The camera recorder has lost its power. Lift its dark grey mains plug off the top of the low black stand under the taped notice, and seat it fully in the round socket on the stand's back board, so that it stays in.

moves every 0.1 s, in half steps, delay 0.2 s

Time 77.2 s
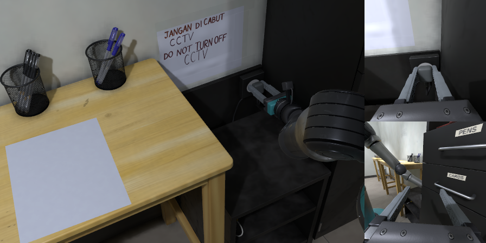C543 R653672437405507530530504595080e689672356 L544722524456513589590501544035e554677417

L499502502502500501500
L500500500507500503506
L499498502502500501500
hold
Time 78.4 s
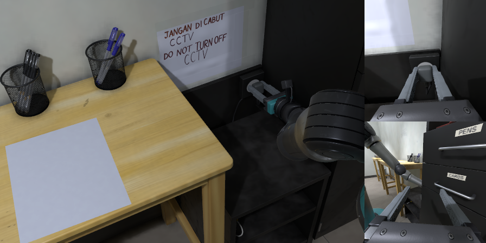C543 R653672438405507530530504595080e689672356 L544723524456514589590501544036e554677417

L501510498
L501512498495500497500
L501512498491500496500
L500512500491502496500
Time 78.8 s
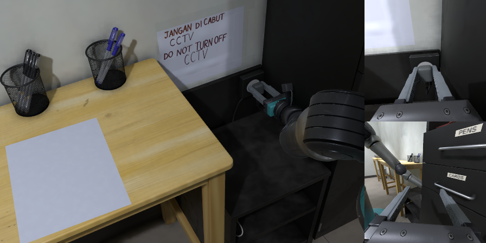C543 R653672438405507530530504595080e689672356 L544723524457511590590500544036e556676418

hold
hold
hold
L500512500
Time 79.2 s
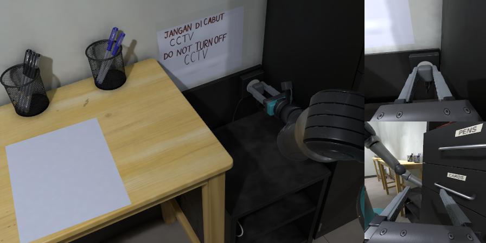C543 R653672438405507530530504595080e689672356 L544723524457515589590500543036e554677417

L499514502496500498500
L499516502495500497500
L499518502493500497500
L499518502491502496500
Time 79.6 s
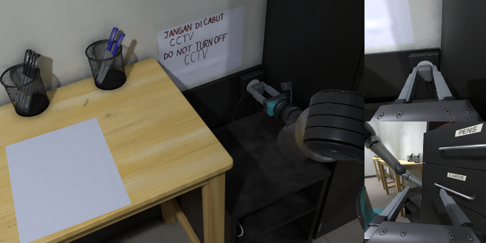C543 R653672438405507530530504595080e689672356 L544724524457515589590500544036e554677417

L499518502491502496500
L500516504492502494500
L499514506492500494500
L498512508491500496500
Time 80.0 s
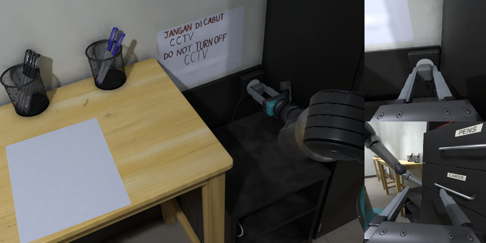C543 R653672437405507530530504595080e689672356 L544725524457519589590500543036e554677417

L497512507491502496500
L499508506
hold
hold
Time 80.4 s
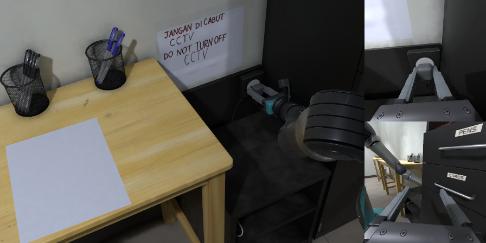C543 R653672438405507530530504595080e689672356 L543727525457524587590500544036e554676418

hold
L497502505498502499490
L497498505496502498500
L497496507495500497500
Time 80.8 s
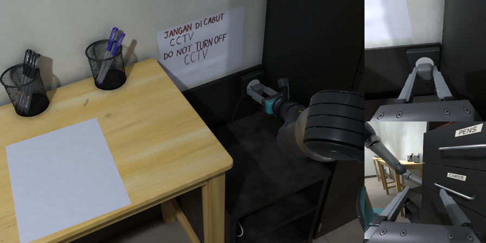C543 R653672438405507530530504595080e689672356 L543727525458525587590500544036e554676418

L495496511
L493498514
hold
L497498507500502500510
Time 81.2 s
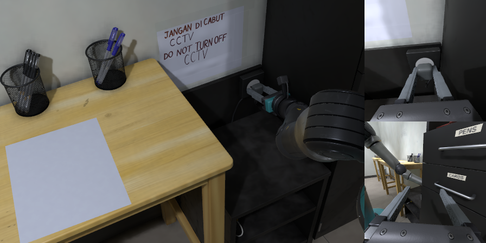C543 R653672438405507530530504595080e689672356 L543727526458528586590501544035e553677417

L495498506500502500509
hold
L488498506
L489498504
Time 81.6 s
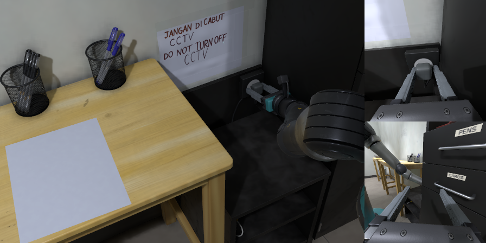C543 R653672438405507530530504595080e689672356 L544727526459528587590501543043e554676418

L493496501
L495496496498498499500
L497496492
L503498490498500499500
L503498493
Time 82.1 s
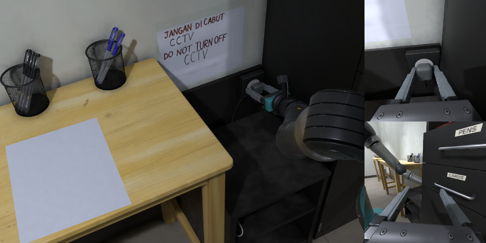C543 R653672438405507530530504595080e689672356 L543726526458528586590501544044e553677417

L503498495
hold
hold
L500502500500500500460
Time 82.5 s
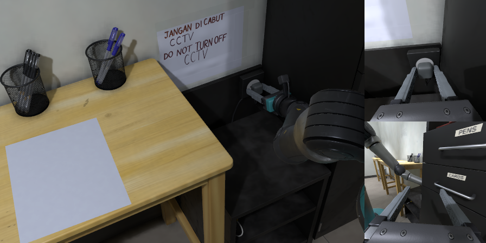C543 R653672438405507530530504595080e689672356 L544726524458529586590501544044e551678415

L500502500500500500460
L502500501500500500462
hold
hold
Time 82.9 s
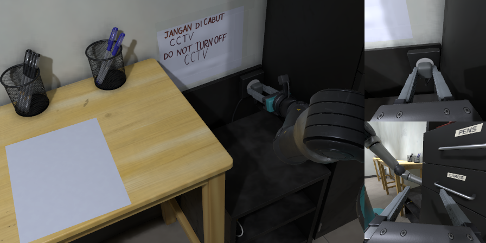C543 R653672438405507530530504595080e689672356 L544726524458529586590501544035e551678415

hold
L500500500502500501500
L500502504506500501500
L497502510508500502500
L496502513505502503500
